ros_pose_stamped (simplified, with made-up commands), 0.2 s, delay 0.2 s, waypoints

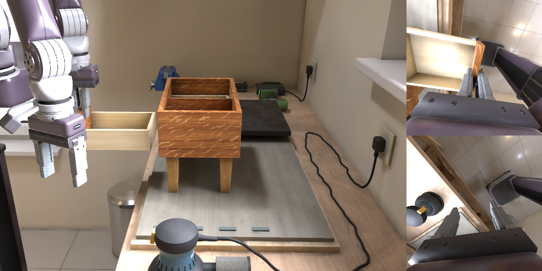R 288 -420 208, -1 0 -100, -91 42 0, 70. L 244 -127 228, 0 0 -100, -100 0 0, 13. Base. Camera 558 -1119 589, 0 92 -39, 100 1 1
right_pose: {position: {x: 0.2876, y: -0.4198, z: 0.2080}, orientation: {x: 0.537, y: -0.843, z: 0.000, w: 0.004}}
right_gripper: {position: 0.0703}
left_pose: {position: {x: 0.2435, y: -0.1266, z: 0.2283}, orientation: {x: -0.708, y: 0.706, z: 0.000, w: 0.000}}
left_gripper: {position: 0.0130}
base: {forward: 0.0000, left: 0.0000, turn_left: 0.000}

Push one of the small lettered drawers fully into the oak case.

right_pose: {position: {x: 0.2876, y: -0.4199, z: 0.2079}, orientation: {x: 0.535, y: -0.845, z: -0.001, w: 0.003}}
left_pose: {position: {x: 0.2876, y: -0.1266, z: 0.2378}, orientation: {x: -0.708, y: 0.706, z: 0.000, w: 0.000}}
left_gripper: {position: 0.0000}
base: {forward: -0.0005, left: 0.0002, turn_left: 0.000}
